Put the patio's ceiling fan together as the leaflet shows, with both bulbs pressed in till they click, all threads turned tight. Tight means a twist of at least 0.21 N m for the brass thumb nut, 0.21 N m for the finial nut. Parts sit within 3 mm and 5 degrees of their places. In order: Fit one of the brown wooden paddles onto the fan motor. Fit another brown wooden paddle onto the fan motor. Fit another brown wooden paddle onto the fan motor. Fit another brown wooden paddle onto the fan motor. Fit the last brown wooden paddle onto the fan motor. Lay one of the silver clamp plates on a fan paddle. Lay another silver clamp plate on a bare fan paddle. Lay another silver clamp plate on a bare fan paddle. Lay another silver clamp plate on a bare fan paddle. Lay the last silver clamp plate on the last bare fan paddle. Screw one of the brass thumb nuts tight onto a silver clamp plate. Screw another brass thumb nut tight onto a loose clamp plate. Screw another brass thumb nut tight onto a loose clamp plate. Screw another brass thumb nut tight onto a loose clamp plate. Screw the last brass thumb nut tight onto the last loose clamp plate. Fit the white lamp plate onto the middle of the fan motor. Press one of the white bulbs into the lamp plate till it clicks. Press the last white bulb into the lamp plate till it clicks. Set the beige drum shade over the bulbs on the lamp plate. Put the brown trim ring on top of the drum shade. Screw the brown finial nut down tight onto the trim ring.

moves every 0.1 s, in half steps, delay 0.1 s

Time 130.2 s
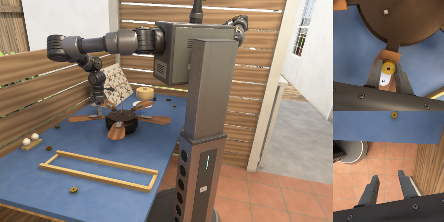C524 R571601653500600500499500600040e627511648 L409646552500600500517500402026e381546507

L498504501500636500500
L498504501500636500500
L498504501500636500500e499494503
L498504501500636500500
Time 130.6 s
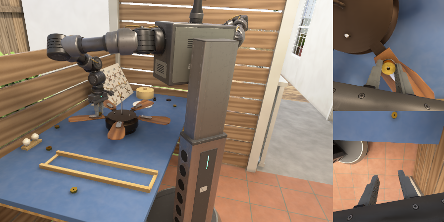C524 R571601653500600500499500600040e627511648 L409646552500600500434500425026e381545508

L498504501500634500500
L498504501500634500500e500494506
L499504503500636500500
L499504503500636500500
